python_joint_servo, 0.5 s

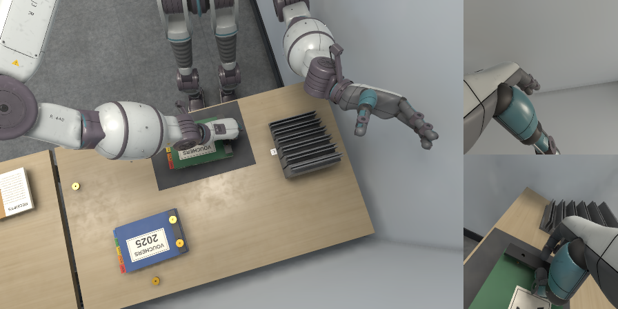R joints 97 24 -140 111 58 -6 12, 417 34 57, -2 3 -100, -6 100 3, 8, tips 25 37 133, 27 76 136, 9 56 78. L joints 2 12 5 130 114 31 -3, 574 372 523, 81 -17 56, -22 -97 2, 119, tips 21 14 152, 30 -130 154, 6 -130 154. Torso joints 569. Base. Camera 703 12 1189, -19 3 -98, 13 99 1
right.servo_j([1.686, 0.427, -2.437, 1.935, 1.011, -0.103, 0.202])
right.gripper.move(0.008)
right.move_thumb(0.025, 0.037, 0.133)
right.move_index(0.027, 0.076, 0.136)
right.move_middle(0.009, 0.056, 0.078)
left.servo_j([0.034, 0.213, 0.091, 2.267, 1.985, 0.542, -0.054])
left.gripper.move(0.119)
left.move_thumb(0.021, 0.014, 0.152)
left.move_index(0.030, -0.130, 0.154)
left.move_middle(0.006, -0.130, 0.154)
torso.move(0.569)
base.move(0.000, 0.000, 0.000)

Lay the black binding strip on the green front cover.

right.servo_j([1.668, 0.420, -2.439, 1.913, 1.009, -0.091, 0.200])
right.gripper.move(0.000)
right.move_thumb(0.025, 0.042, 0.132)
right.move_index(0.028, 0.070, 0.133)
right.move_middle(0.009, 0.055, 0.079)
left.servo_j([0.034, 0.213, 0.091, 2.267, 1.984, 0.541, -0.053])
left.move_thumb(0.021, 0.013, 0.152)
